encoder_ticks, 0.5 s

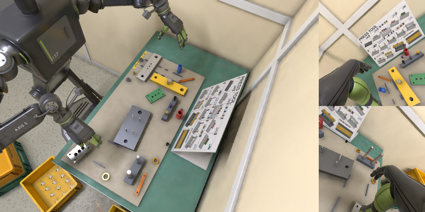R joints 64 71 -68 141 46 -86 78, 386 -249 162, 0 0 -100, 99 -16 0, 82, tips 15 -2 124, 23 96 126, 6 95 125, -10 40 66, -21 39 59. L joints 62 55 -32 114 60 -101 39, 487 290 292, 0 0 -100, -100 0 0, 96, tips 15 12 123, 21 -106 124, 4 -106 125, -13 -107 122, -28 -104 102. Torso joints 476. Base. Camera 719 -380 972, -16 44 -88, 89 46 7
2775,2852,1272,3656,2571,1064,2933,82,15,-2,124,23,96,126,6,95,125,-10,40,66,-21,39,59,2757,2671,1685,3345,2732,902,2487,96,15,12,123,21,-106,124,4,-106,125,-13,-107,122,-28,-104,102,476,0,0,2048

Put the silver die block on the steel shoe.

2634,2975,1206,3683,2404,1189,3017,82,15,-2,124,23,95,126,6,95,125,-10,40,66,-21,40,60,2757,2669,1684,3344,2731,902,2486,96,15,12,123,21,-106,124,4,-106,125,-13,-107,122,-28,-104,102,476,0,0,2048
